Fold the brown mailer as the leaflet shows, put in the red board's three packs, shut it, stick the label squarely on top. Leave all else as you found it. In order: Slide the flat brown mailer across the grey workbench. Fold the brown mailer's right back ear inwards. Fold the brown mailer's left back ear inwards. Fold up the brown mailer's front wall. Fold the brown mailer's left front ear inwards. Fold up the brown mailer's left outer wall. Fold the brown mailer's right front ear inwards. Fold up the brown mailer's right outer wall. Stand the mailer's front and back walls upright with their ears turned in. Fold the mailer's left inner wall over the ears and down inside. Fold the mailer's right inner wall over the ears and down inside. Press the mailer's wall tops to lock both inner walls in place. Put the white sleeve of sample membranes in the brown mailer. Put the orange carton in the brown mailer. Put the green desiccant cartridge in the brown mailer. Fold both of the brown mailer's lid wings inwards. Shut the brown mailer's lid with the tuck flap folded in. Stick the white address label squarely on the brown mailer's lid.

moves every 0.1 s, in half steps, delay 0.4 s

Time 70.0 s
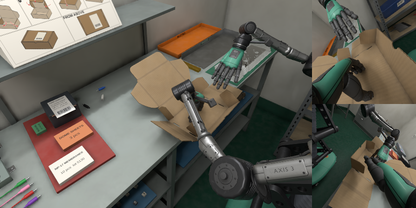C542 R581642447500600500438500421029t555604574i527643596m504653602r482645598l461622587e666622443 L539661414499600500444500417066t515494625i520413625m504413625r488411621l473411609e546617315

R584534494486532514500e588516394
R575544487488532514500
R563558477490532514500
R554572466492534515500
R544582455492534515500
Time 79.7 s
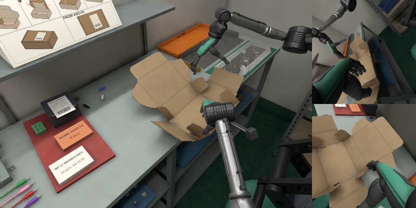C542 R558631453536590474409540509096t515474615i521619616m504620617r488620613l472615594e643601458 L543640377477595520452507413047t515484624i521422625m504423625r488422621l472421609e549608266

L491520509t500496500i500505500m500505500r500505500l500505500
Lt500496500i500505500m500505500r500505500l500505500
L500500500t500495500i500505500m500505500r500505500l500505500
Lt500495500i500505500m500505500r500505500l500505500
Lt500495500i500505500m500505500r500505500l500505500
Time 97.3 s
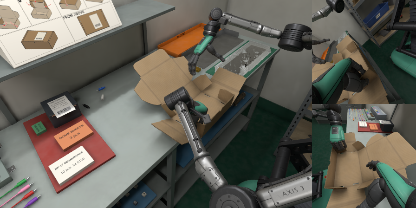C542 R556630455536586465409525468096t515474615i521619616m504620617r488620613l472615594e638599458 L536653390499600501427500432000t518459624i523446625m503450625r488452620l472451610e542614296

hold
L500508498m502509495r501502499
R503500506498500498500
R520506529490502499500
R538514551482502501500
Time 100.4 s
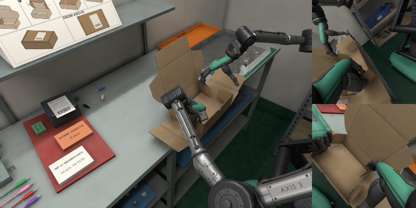C542 R566641435516596479411523540096t515474615i521619616m504619617r489618614l472615594e661603458 L535653390502600498428501431000t516459624i520446625m502450625r488453620l472451610e541614299

R506538497512500527500r496500500
R504536499512500525500r496500501
R504528497506500513500r496498501
R502518498
Rm499499500
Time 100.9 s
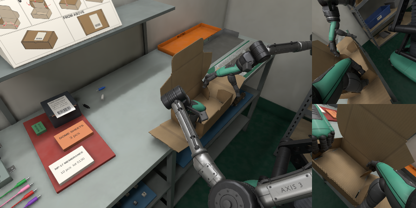C542 R567646431493599489412499548096t515474615i521619616m504620617r490617615l472615594e671605456 L535653390502600498428501431000t516460624i520446625m502450625r488453620l472451610e541614299

hold
Rr499493504
R500512500495500497500m499498501r499492504 Lt497481492i500513495m503509495r500503498
R500518500501502504500r499491504e506500499 Lt498493498i500504499m501503499r500501499
R500524500504504514500 Lt500501500i500499500m499500500r500499500l500499500
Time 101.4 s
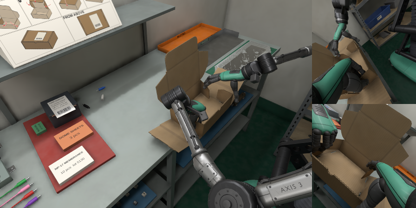C542 R567649431479598497414483547096t515474615i521619616m504621617r486623612l472615594e677605455 L535653390502600498428501431000t516460624i520447625m502450625r488453620l472451610e541614299

R500528498507504517500r500491505 Lt499501500m499499500r500498500l500498500
R497528496507504517500r500491505 Lt499501500i500498500m500498500r500498500l500497500
R498522498503502510500r500490505 Lt500502499i500498499m500498499r500497500l500497500
Rt499501500r501490504 L498500500t500505499i500494499m499493499r500496500l500493500
L498482500t500510500i500488500m500485500r499486502l500485500
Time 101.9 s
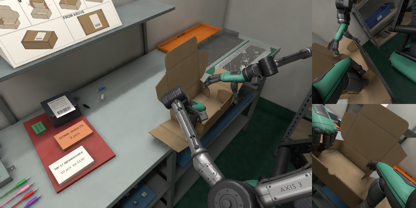C542 R567651431473596500415476548096t516474615i521619616m504620617r486622612l472615594e679605454 L535653390502600498428501431000t516461624i520446625m502450625r488452620l472450610e541614299

L496460501t499508501i500491501m501490501r500488502l500488500
L485442494i500497501m502494501r500492501l501492500
Rm500501499 L473432484m502499500r500495500l500497500
Rr501492503 L453436468503500495500r500497500
L435446457509498493500
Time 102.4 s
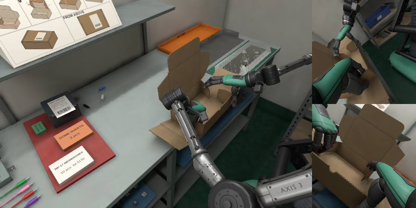C542 R566652431464593505419466547096t515474615i521619616m504619617r486620613l472615594e681607452 L535653390503600498428500431013t516467624i521438625m501441624r487445621l472441610e541614299

Rr501492503 L426474452518494485500
L426500452523492480500
L430516452527490478500
Rr501493503 L433518453527490478500
Rt499500500m500500501 L433520455527490478500
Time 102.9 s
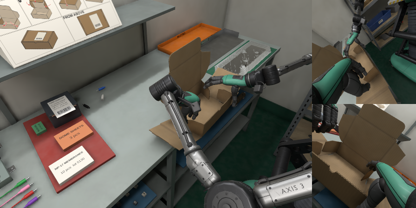C542 R566652431464593505419466548096t515475615i521619616m504620617r487620613l472615594e681608452 L526637383505600501428504430022t515472625i520435626m503435625r487435622l472432610e537608295

L433522455527490478500
Rr500494503 L433524455527490478500
Rm500499500 L435528457525492478500
L453546470520494483500
L472564486511496490500
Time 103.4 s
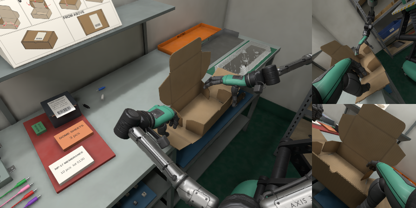C542 R566652431464593505419466548096t515475615i521619616m504620617r488619613l472615594e681608452 L509638371523594526438535429022t515472625i520435626m503435625r487435622l472432610e540610288

R500512502r500494503 L492572499504498497500
L503568510500500500500
L515548520
Rr500494503 L523522531
L527508534e514518486
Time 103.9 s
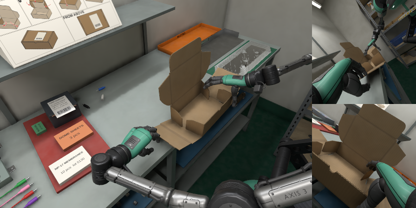C542 R566652431464593505419466548096t515474615i521619616m504620617r488620613l472615594e681608452 L496648363535581547451559435022t515472625i520435626m503435625r487435622l472432610e538609296

L527504532
Rr500494503 L517504520
hold
Rt500499500
hold
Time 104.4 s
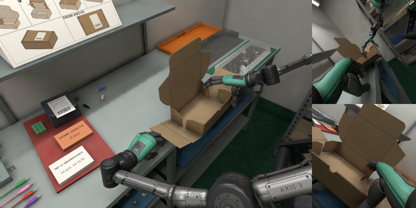C542 R566652430464593505419466548096t515474615i521619616m504620617r488620614l472615594e681607452 L500658368535581547451559436022t515472625i520435626m503435625r487434622l472432610e540612300

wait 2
Rm499498500
Rt501501500 L498502502
Rm499499501
Rm499499501r501493502
L498502500
hold
Lt500502500
hold
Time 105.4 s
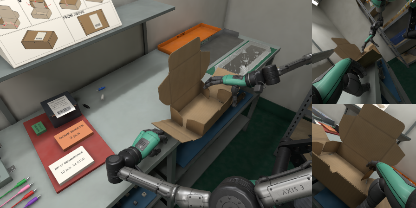C542 R566652431464593505419466547096t515474615i521619616m504620617r487620614l472615594e681607452 L502659371535581547451559436022t515471625i520435626m503435625r487434622l472432610e541613299

L501484504498500500500t500508500i501495500m501495501r500495500l501495500
Rt499500500r501494503 L503452508496500503500t500515499i501490500m501489500r500490500l501489500
Rm500499500 L509436517502500500500t500516500i500485500m500486500r500486500l500485500
L520442527513500490500i500488500m500488500r500489500l500488499
Rr501494504 L530454536520500483500t500505500r500493500
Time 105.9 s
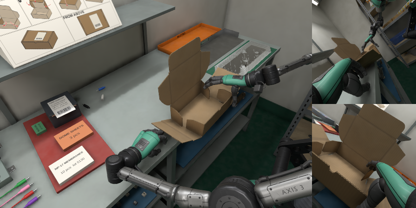C542 R566652431464593505419466548096t516474615i521619616m504620617r487620613l472615594e681607452 L502659371535581547451559435022t515472624i521434626m503435625r487434622l472432610e541613299

L534460541520500485500t500501500
L537464545516500488500
Rr501493503 L539468549515500490500r500499500
L542476550511500492500m500499500
L542484552507500495500e515516508
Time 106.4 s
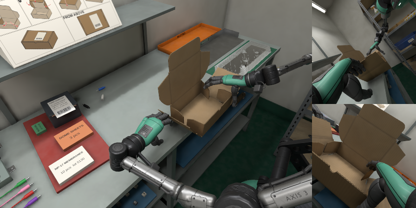C542 R566652431464593505419466548096t515474615i521619616m504620617r487621613l472615594e681607452 L507644377540574553455567441056t515489624i521418626m504419625r487418622l473415609e542615296

L542494550503500495500e513512508
L539502547
Rm499499501 L535512543498500502500
L532520538493500507500
Rr501493502 L527526532489500508500
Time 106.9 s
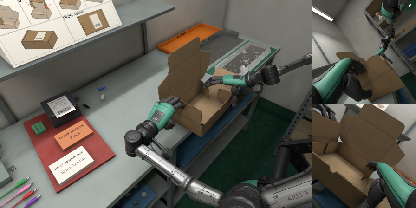C542 R566652431464593505419466548096t515474615i521619616m504620617r487621614l472615594e681607452 L518637390545566560460575448056t515489624i521418626m504418625r487417622l473415609e547620298

L522530529487500510500
L517526522489500510500
Rm499499500 L508514511493498505500
Rt500500501r502493503
hold
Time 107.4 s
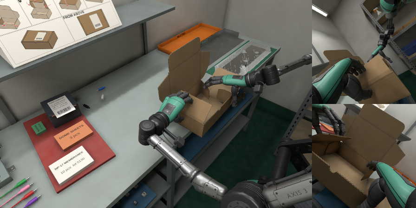C542 R566652431464593505419466548096t515474615i521619616m504620617r487620613l472615594e681607452 L527642400543570557458571444056t515489624i521418626m504418625r487417622l473415609e550622301

hold
Rt500499500 L499508506489500508500t500495500i500505500m500505500r500505500l500506500
Rt501500499 L498514512476500518500
Rr501493504 L500516512471500522500t500500501i500505500r500505500l500506500
L501516508473500522500t500501500i500505500m500505500r500505500l500506500
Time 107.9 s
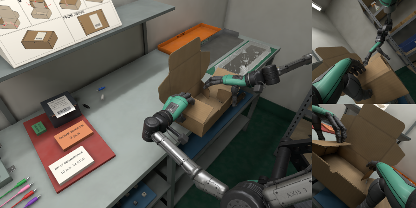C542 R566653431464593505419466547096t514474616i521619616m504619617r488620613l472615594e681607452 L528644401540574554456567441056t515489624i521418626m504418625r487417622l473415609e550623302

L501518506473500520500t500499500i500501500m499500500r500505500l500504500
L501518504471500520500t500492499i500503499m500501500
L501516504471500520500
L501518504471500520500e479478507
Rr501493503 L501518504473500520500t500495500i500504500m500503500l500503500
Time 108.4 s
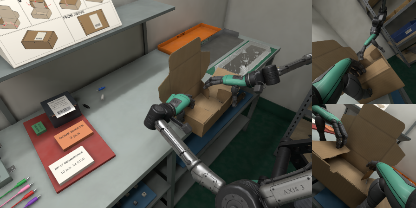C542 R566653431464593505419466548096t516474615i521619616m504620617r488620613l472615594e681607452 L528648403527589537446546429050t515487625i521424626m504422625r487425622l473424609e547620302

R498512502 L498518502473500520500i500504500
L498516502471500520500t500496500i500504500m500503500l500503500
L500514502473500520500t500496499i500504500m500503500r500501500l500503500
L498510500484500512500t500496499i500504500m500503500l500503500
Rr501494502 Li500504500m500503500r500501500l500503500
